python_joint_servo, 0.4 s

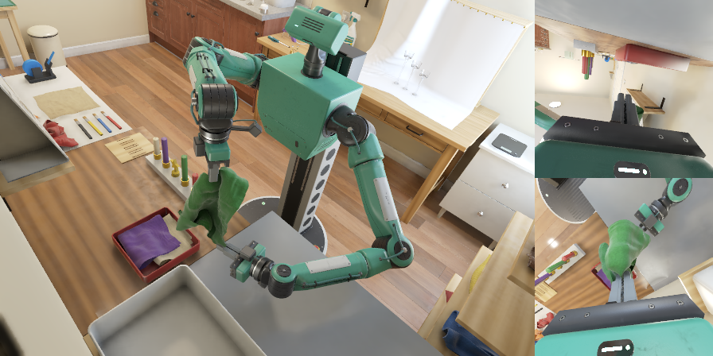R joints 116 -13 -94 47 115 -100 -94, 614 171 1165, 1 0 -100, 42 91 0, 2. L joints 32 54 -40 95 141 -51 97, 604 215 908, 22 -97 -11, 97 23 0, 2. Torso joints 576. Base. Camera 991 646 1727, -58 -46 -67, -71 69 14
right.servo_j([2.027, -0.228, -1.649, 0.818, 2.012, -1.739, -1.643])
right.gripper.move(0.002)
left.servo_j([0.567, 0.940, -0.696, 1.662, 2.459, -0.884, 1.686])
left.gripper.move(0.002)
torso.move(0.576)
base.move(0.000, 0.000, 0.000)

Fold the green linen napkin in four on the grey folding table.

right.servo_j([2.027, -0.228, -1.649, 0.819, 2.012, -1.739, -1.644])
right.gripper.move(0.000)
left.servo_j([0.564, 0.971, -0.696, 1.661, 2.496, -0.899, 1.664])
left.gripper.move(0.000)
